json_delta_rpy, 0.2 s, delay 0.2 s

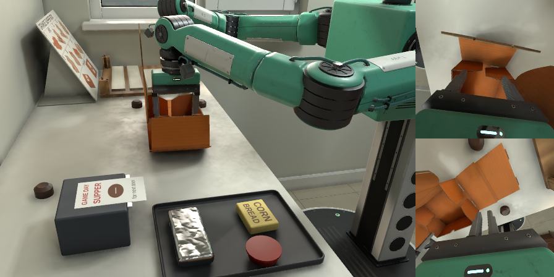R 619 -214 115, -6 22 -97, -42 -89 -18, 13. L 675 67 88, 0 0 -100, 100 -5 1, 83. Base. Camera 797 871 421, -22 -87 -43, -97 24 2

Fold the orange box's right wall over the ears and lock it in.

{"right": {"position": {"x": 11.6, "y": -41.7, "z": -31.1}, "rotation": {"roll": -3.9, "pitch": -1.0, "yaw": 3.8}}, "left": {"grip": 0.76}}
